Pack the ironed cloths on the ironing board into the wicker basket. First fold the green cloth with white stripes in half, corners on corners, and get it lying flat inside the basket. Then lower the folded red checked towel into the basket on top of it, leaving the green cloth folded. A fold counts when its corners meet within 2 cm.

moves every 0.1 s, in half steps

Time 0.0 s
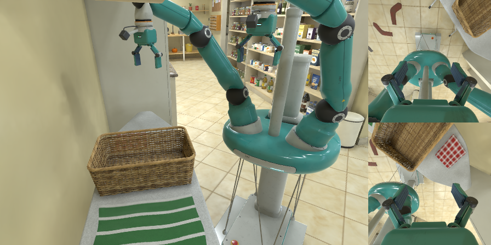C526 R465540464500600500419500559096e518516498 L555531419500600500419500559096e616509431

R501498502 L501498502500500500497
L498504494498502501500
L493512485498504501490
L482528470498510504500
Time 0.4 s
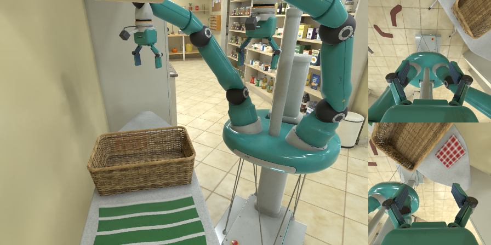C526 R465540464500600500419500559096e518516498 L554534417499600499421500561085e616509430

R500498497500500500495 L472544453495516507488
R501502486498502501500 L466554439494518511500
R502510472495504504492 L462560435494520511486
R503516458492504507500 L464562434492520512500
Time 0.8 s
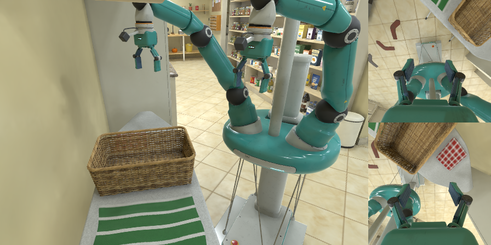C526 R465542460498600498420500560084e519516498 L546547404492600496430497572067e617510425

R503520445491506508490 L461564433492520512487
R503524436491506508500 L461562433492522512500
R505526432489506509489 L462562432492522512487
R505526432489506509500 L462564432492520512500
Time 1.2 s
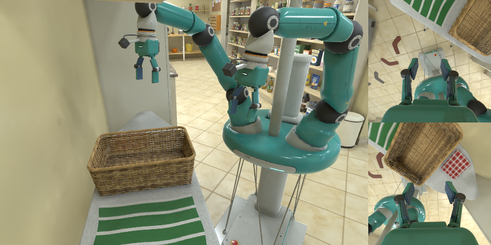C526 R466548445491599491423499564068e521515496 L537562389482598493443496582049e614514419

R505524435489506509489 L461562433492520512487
R503524436489508509500 L461562433492522512500
R502524435489508509490 L460562432492522512490
R503524434489506509500 L461564436492520512500
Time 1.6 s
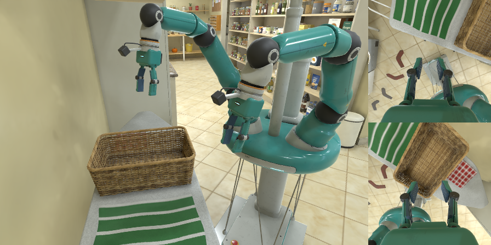C526 R466554430484598485427499568053e522515492 L528576374473596491458496591033e609520411

R505524435489506509490 L459566440492518509497
R503524436489506509500 L455568449492516509500
R505524435489506509490 L455574460495516510500
R505524435489508509500 L453578467495514507500
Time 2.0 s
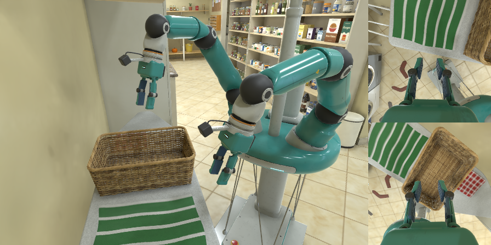C526 R467560416476595479431499572038e522517487 L519593363466594492470498595032e602530404

R505524435489508509493 L451580471495512507500
R503522442491506508500 L451578474495510507500
R502518453492504507500 L452574475495510507500
R502510469494502505500 L463558482495508507500
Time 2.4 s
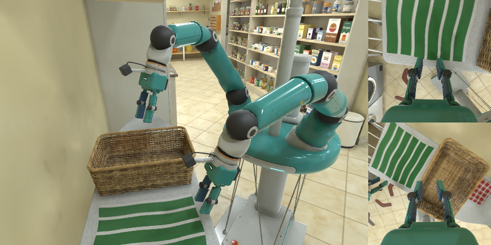C526 R467566403470592474434500575033e522519480 L508611357462592492478499597032e592544399

R502502487 L475538490497504505500
R503496497498500501500 L488516495498502504500
L496506498
hold
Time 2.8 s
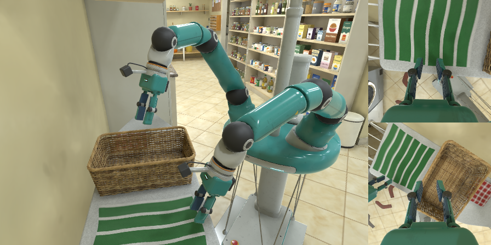C526 R468566402469591474434500575033e522519479 L506615356460591492479500598032e590550398

R501498502
hold
hold
L501496502
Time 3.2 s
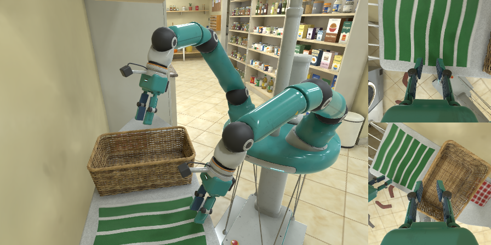C526 R468566402469591474434500575033e522519479 L506615356460591492479500598032e590550398

R503494503 L503492503
hold
hold
hold
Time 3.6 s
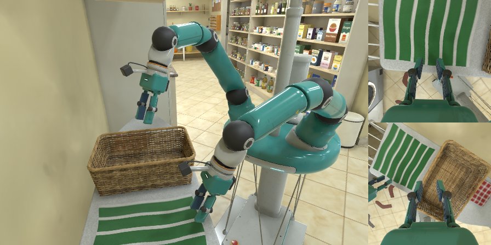C526 R468566402469591474434500575033e522519480 L506614356460591492479500598032e590549398

hold
L497506500
L494518500
L490536495
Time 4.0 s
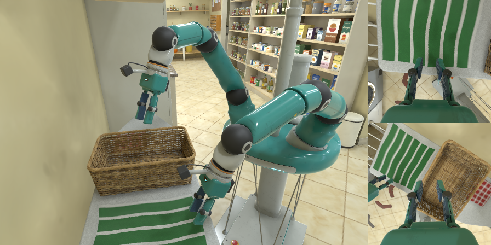C526 R468566402469591474434500575033e522519480 L505617356460591492479500598032e589551398

L489548494
L490550495
L493546498
L497536500
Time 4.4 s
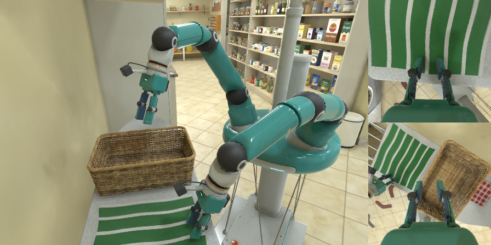C526 R468566402469591474434500575033e522519480 L503629355460591492479500598032e586559396

L500526500
L500512500
L501510502500500500491
hold
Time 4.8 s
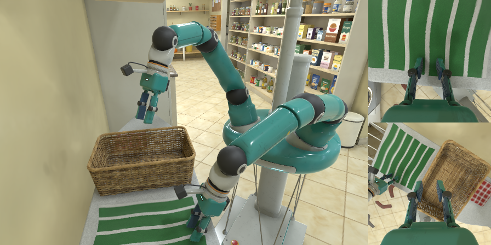C526 R468565403469591474434500575033e522519480 L503630354459591491479500598030e586560396

hold
hold
L502510499500500497490
hold
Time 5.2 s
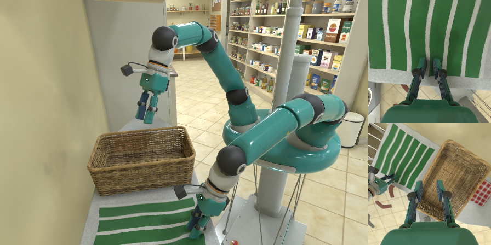C526 R468565403469591474434500575033e522519480 L502630355460591492479500598014e586560396

hold
hold
L503510500499500498494
hold
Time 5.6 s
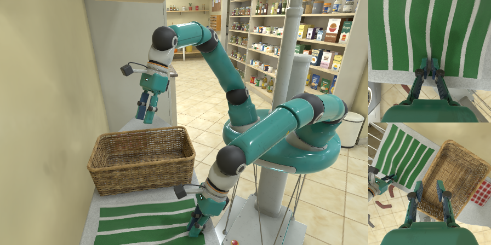C526 R468565403469591474434500575033e522519479 L502630355460591491479500598007e585560396

hold
L503510497
L503510497502500499495
R499500496
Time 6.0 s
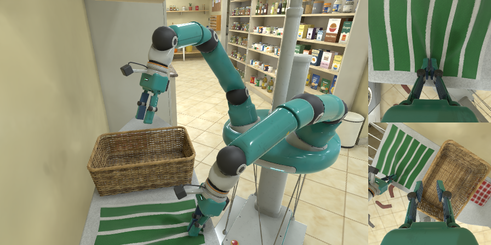C526 R468565403469591474434500575033e522519479 L502630355459591492479499598002e586560396

R502506490498502501500
R506516479497502503500 L504508502
R508524467495502504500 L507506502
R509532455495504507500 L512498505
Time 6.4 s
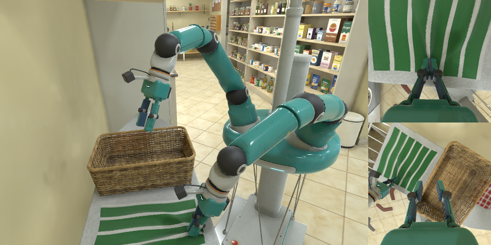C526 R469570397467590472436500576033e522520477 L503630355459591492479500598002e586560396

R512536453495504507500 L519492510500500497500
R513538451495502507500 L530486516499498498500
R512536453495504507500 L540484521500494500500
R512536453492504507500 L550486528500492500500
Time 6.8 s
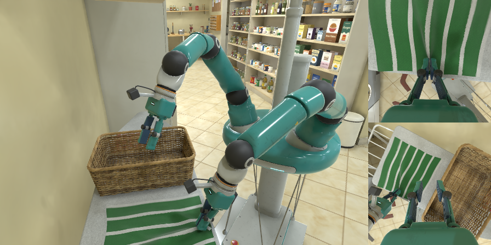C526 R471579386461587470438499579033e523524470 L510628358460591490476500597002e591550396

R513536451492504507500 L556492531500492500500
R512536453495504507500 L557492532502492499500
R512536453495502507500 L557494532502490499500
R512538453495502507500 L557494532502490499500
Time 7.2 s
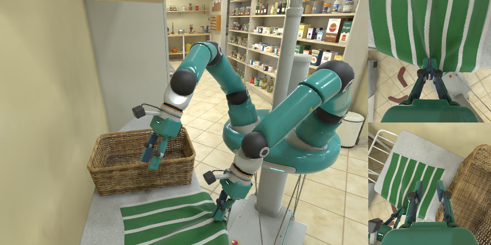C526 R474588375457584468440499580033e524529462 L522627365461591488469500595002e600538397

R512538455494504505500 L556494531500492500500
R510540460494502505500 L548494528500492500500
R508540464 L537494521500494497500
R505542466 L522496513
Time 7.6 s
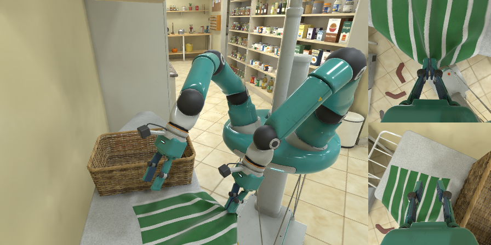C526 R476598365454582466441500581033e525536453 L532627370462591485465500594002e607530399

R505544469498500501500 L508498506500498500500
R506544471 L503498503
R506542471498500501500
R505540472
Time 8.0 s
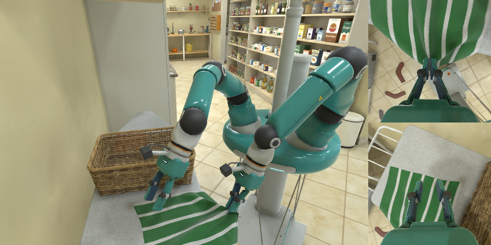C526 R477608359453582466441500581033e525545446 L532627371462591485464500593002e608529399

R505538475498500501500
R503526482
R504514489
R502506496
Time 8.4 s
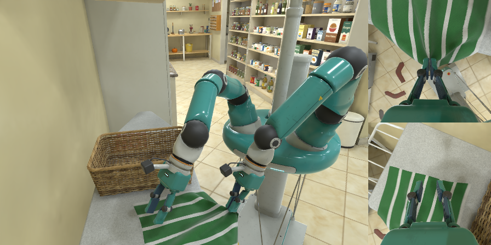C526 R477614355453581466441500581033e526551442 L532627371462591485464500593002e608529399

hold
hold
hold
R501496502
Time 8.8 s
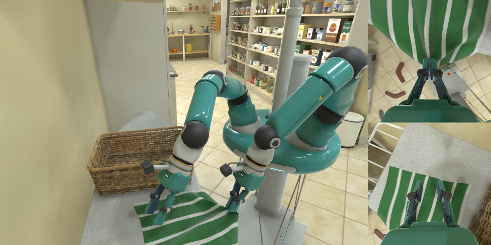C526 R477614355453581466441500581033e526552442 L532627371462591485464500593002e608529399

R502500499
R500510494
R499526490500502500500
R497542484498504501500
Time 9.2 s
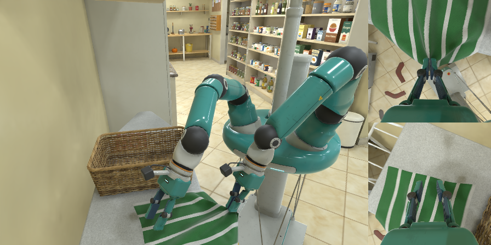C526 R477618353452581466442500582033e526555440 L532627371462591485464500593002e608529399

R496550483498504501500
R497548487500504500500
R499540493
R500530497
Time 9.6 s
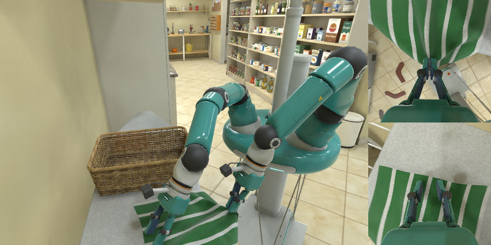C526 R476629350452581467444500583033e527565436 L532627371462591485464500593002e608529399

R500520500498500501497
R500508500
R500510500502500499490
R500510500502500499500
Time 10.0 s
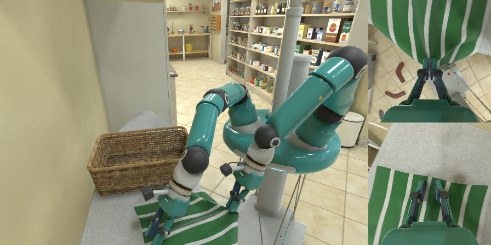C526 R476630350451581467444500583024e527567436 L532627371462591485464500593002e608529399

hold
hold
R504510499500500497490
hold
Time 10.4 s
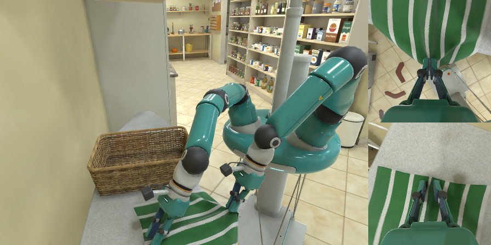C526 R476630350451581468445500583014e527567435 L532627371462591485464500593002e608529399

hold
hold
R504510499500498500494
hold
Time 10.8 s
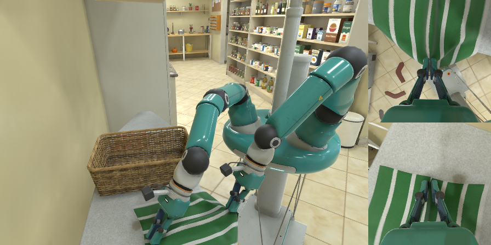C526 R476630350450580467444499583007e527567436 L532627371462591485464500593002e608529399

R504510499
R504510499500500497497
hold
R504510499500500497505
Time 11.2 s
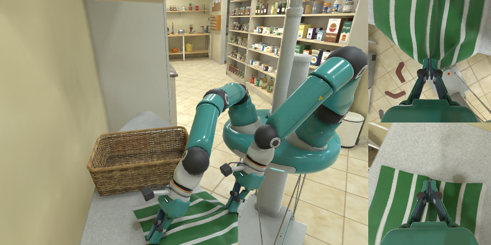C526 R476630350450580467444499583002e527567435 L532627371462591485464500593002e608529399

R503510500500500497495
hold
hold
hold
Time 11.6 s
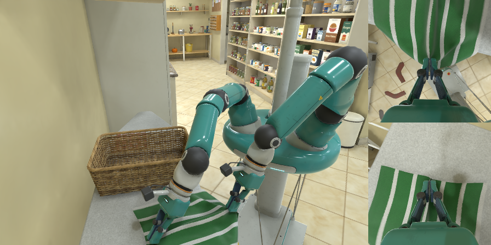C526 R476630350451580467445500583002e527567435 L532627371462591485464500593002e608529399

hold
hold
hold
R503504500 L500494500
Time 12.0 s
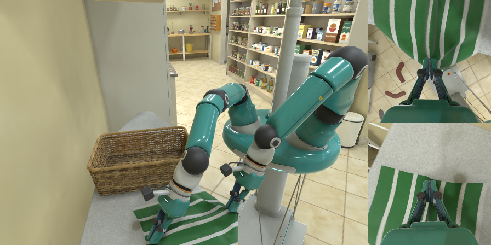C526 R476630350451580467445500583002e527567435 L532627371462591485464500593002e608529399

R503494500 L500486500
R503472500 L500474500500502503500
R501448504 L500462503498506504500
R498430510 L499446508498508507500
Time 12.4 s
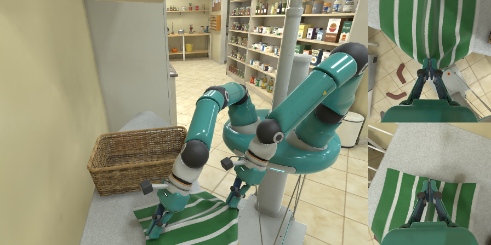C526 R476623350451581467444500583002e527564436 L532620371459590486467500594002e610527401

R493420517 L493434514498508507500
R487412525502500499500 L489422520498510510500
R482406534503500497500 L488412526498512513500
R480402538 L486406530496514514500
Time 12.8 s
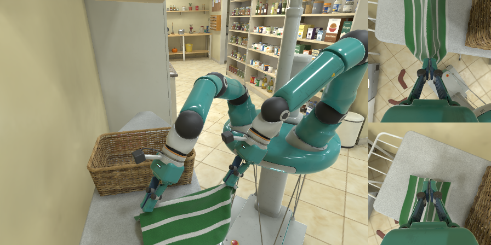C526 R473604356452582468444500583002e526553441 L530603376451586487475500597002e617520406

R480400541500500497500 L485406532496514514500
R476404542 L482408531499514514500
R470408542 L477410531499516514500
R464412544498502501500 L468414533499518517500
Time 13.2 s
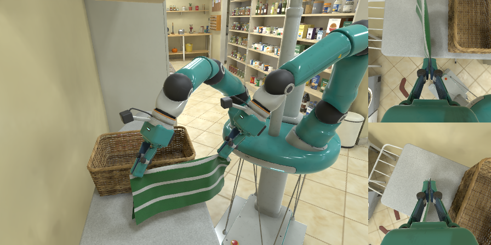C526 R467583365453582468444501583002e524543448 L525583382441580492486500599002e623514412

R457416548495504504500 L464418534497518518500
R453422549494504505500 L461422534497518518500
R457430545494504505500 L464430531499516517500
R468448533 L473448524499512514500
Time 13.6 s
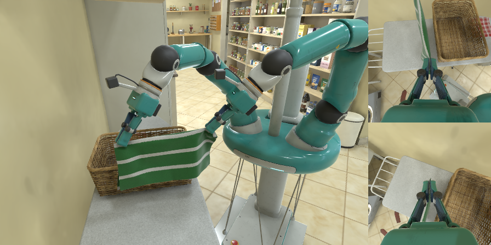C526 R457567375449579466447502584002e521536456 L517567389430572499498500600002e623512415

R479466521500502503500 L483466514501510510500
R489482509500502503500 L492482507
hold
hold
